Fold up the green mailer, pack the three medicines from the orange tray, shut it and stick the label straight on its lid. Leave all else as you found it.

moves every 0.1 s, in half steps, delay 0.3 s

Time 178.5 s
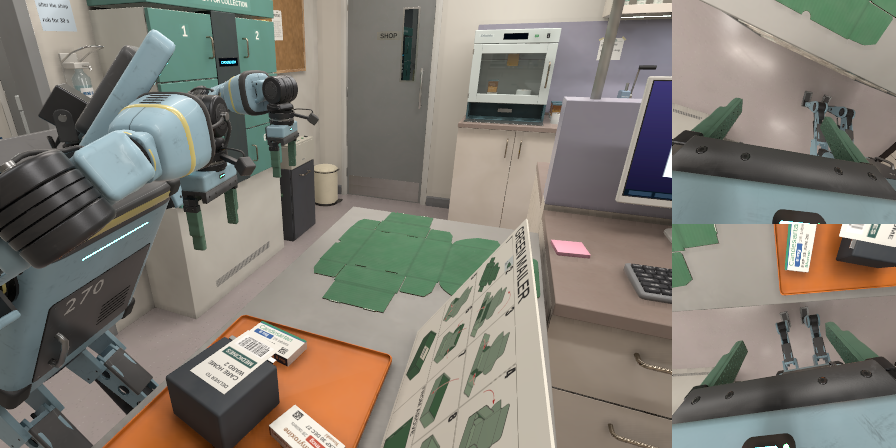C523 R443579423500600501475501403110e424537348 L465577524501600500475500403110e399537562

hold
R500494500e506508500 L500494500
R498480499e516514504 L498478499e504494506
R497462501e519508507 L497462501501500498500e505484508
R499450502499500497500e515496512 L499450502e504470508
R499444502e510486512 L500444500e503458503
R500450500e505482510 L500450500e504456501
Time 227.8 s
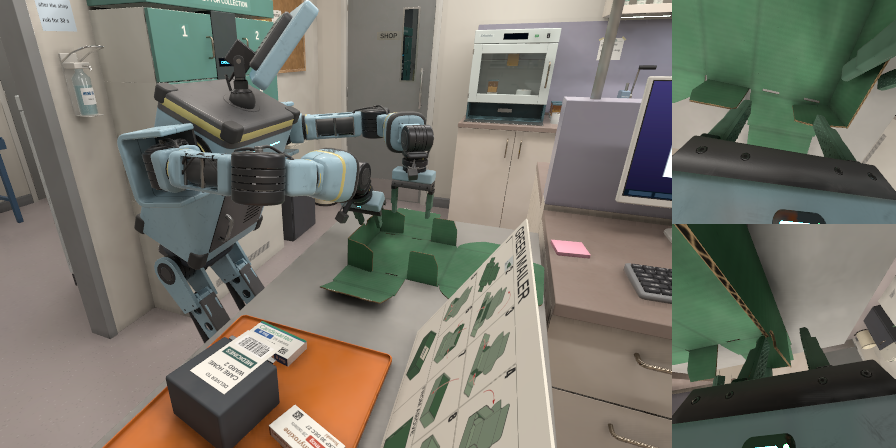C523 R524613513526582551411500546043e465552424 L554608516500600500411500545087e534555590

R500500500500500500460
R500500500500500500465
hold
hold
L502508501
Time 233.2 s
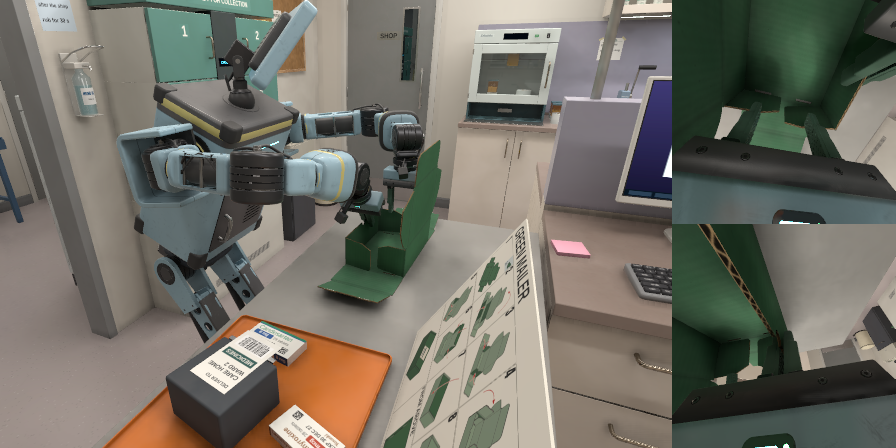C523 R524613514526582551411501545002e465552424 L549608517502600500411502545061e534554593

hold
hold
R498476495
R494436487
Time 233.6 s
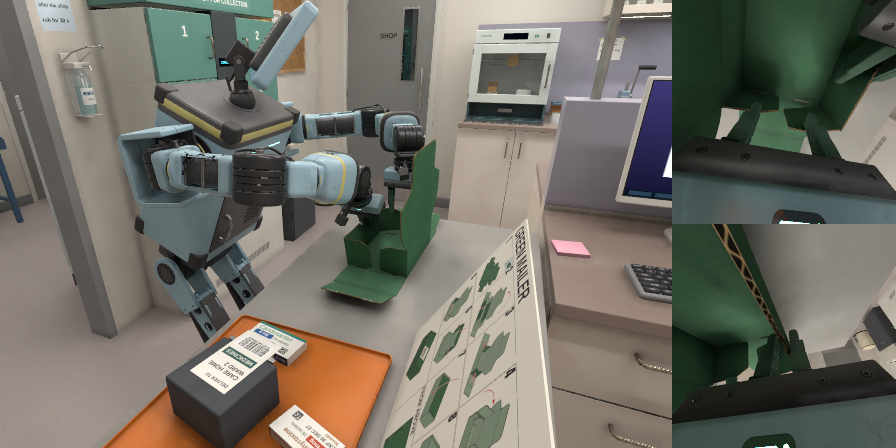C523 R524615513526582551411500545016e465552424 L549608516501600499411502545061e534554593

R487418467498492499500
R480430439491476497500
R473458411484460496500e450488456
R468484390479448494500
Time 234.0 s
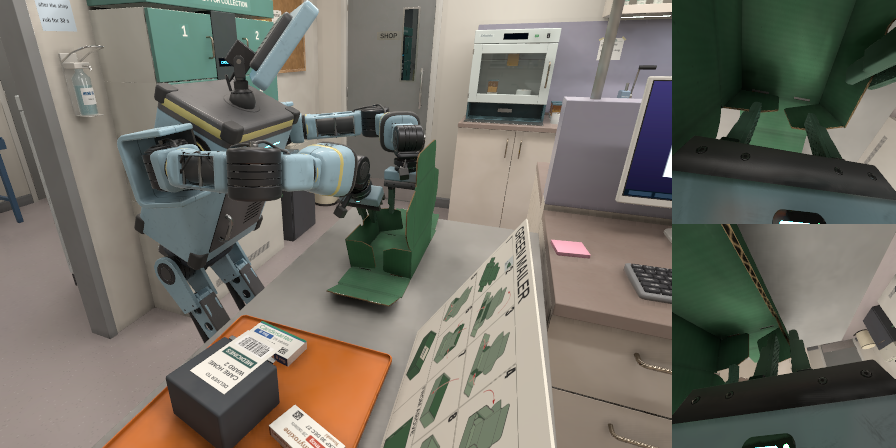C523 R523606511526582551411500545016e464550423 L549608516501600499411502545062e534554593

R467500377475440493500
R467506372473436492500
R467506370472436494500e457500471
R469504371472438494500
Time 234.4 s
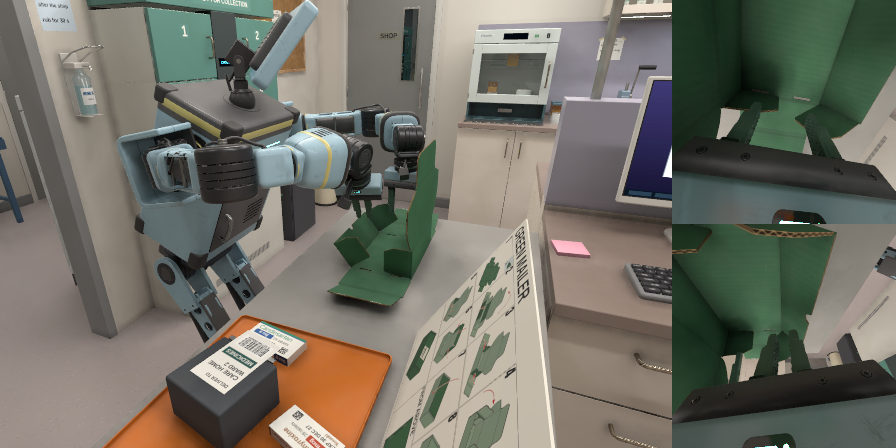C523 R517599491515588546402509515015e454547414 L549608516501600499411502545062e534554593

R470502369473438492500
R468504369473436492500
R470508369470436493500e458496480
R471514372470436493500e459494483
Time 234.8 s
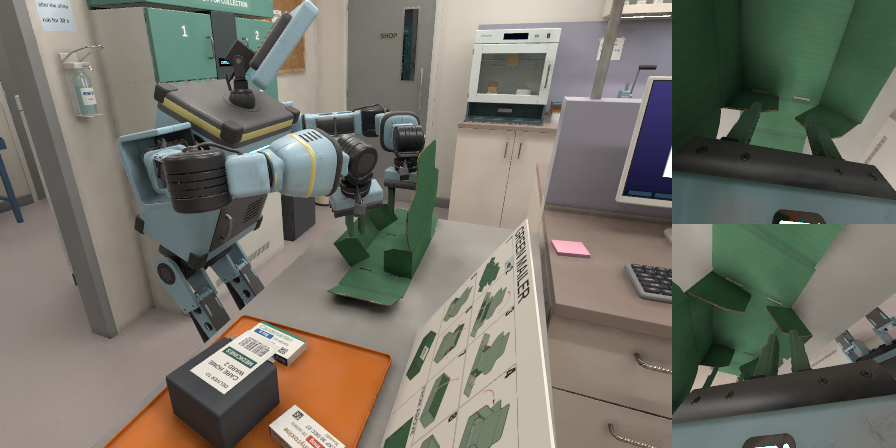C523 R511599464503595532406513468015e444548407 L549608516502600499411502545062e534554593

R472532387470436493500
R473560411472438494500
R482560446479452494500
R492534476490476498500
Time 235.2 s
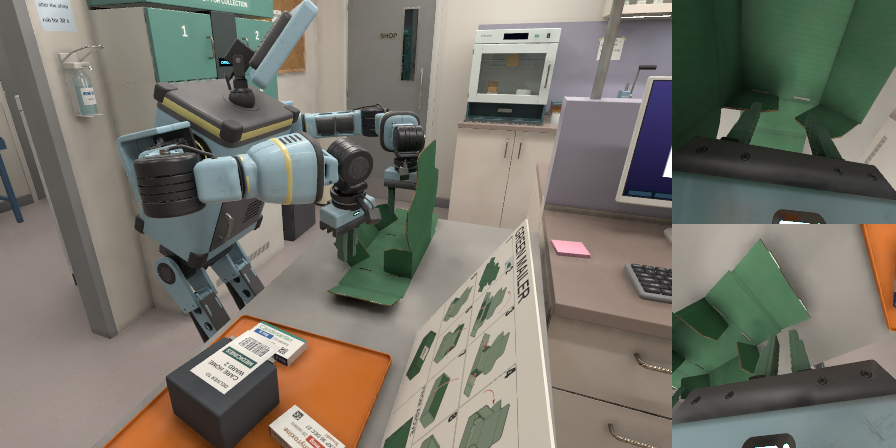C523 R504601437498599512432508427015e434548402 L549608516501600499411502545062e534554593

hold
hold
hold
R522466499506516502528
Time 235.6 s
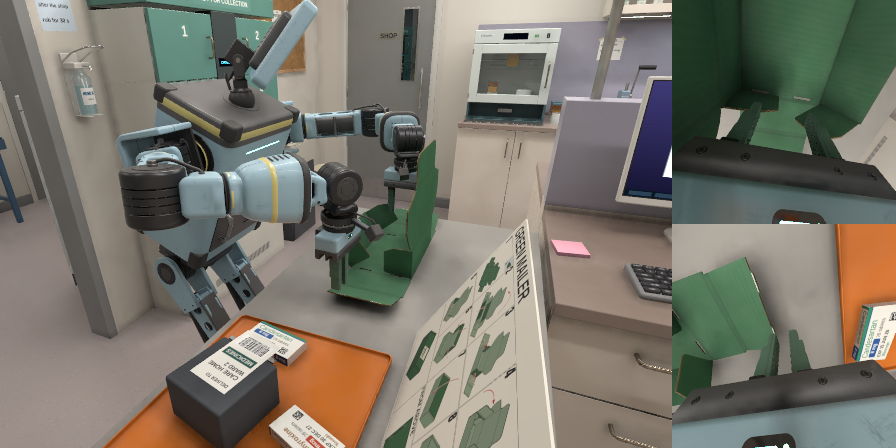C523 R501610427500600500455500411015e429552400 L549608516502600499411502545062e534554593

R540432506514532503500
R540434543519546505500
R528460581522552508500e538482518
R518482607524554509500e534488517
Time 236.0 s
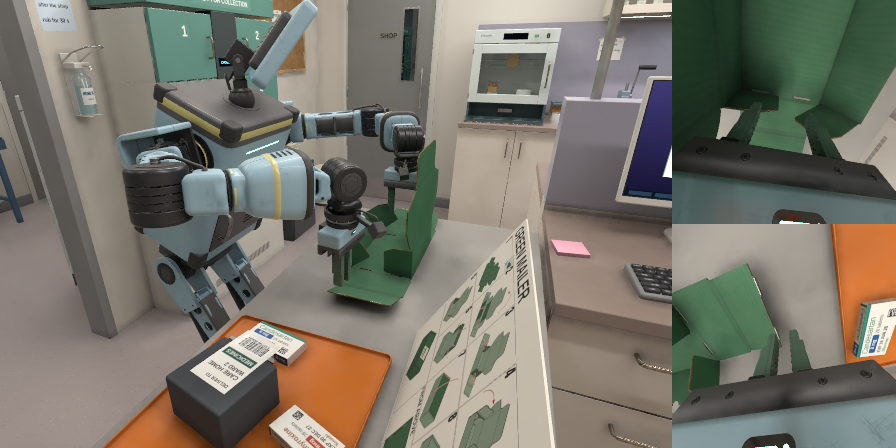C523 R504606427499600503448502415024e430551400 L549608516502600499411502545062e534554593

R511492619524554509500
R507496624522554508500 L499508502
R507500624522554508500
R510500623525554507500e523500513
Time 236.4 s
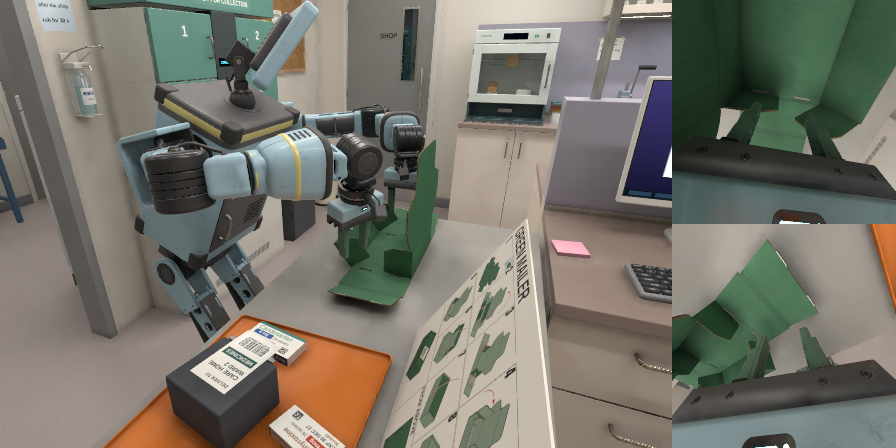C523 R509598445498598520420510441043e438547404 L549608516502600499411502545062e534554593

R510498623525554507500e526496516
R510498623525554507500e529494519
R510500623525554507500
R510498621523554507500
